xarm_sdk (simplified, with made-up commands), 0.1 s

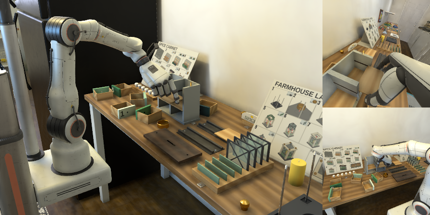R 574 56 137, 36 1 -93, 2 -100 -1, 71, tips 22 5 177, 22 129 178, 9 64 89, -14 61 79, -31 59 72. Base. Camera -219 -1158 694, 48 78 -39, 85 -53 -2
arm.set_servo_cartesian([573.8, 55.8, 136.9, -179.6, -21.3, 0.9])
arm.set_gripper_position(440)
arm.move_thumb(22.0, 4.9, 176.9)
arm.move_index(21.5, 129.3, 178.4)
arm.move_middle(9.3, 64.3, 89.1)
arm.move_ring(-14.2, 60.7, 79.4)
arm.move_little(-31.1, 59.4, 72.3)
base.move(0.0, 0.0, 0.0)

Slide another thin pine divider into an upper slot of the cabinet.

arm.set_servo_cartesian([585.7, 56.1, 137.4, -179.7, -21.4, 1.3])
arm.set_gripper_position(346)
arm.move_thumb(22.5, 23.2, 177.0)
arm.move_index(22.5, 110.5, 178.5)
arm.move_middle(9.3, 64.3, 89.0)
arm.move_ring(-14.4, 61.1, 79.1)
arm.move_little(-30.5, 59.4, 72.3)
base.move(0.2, -0.1, 0.0)
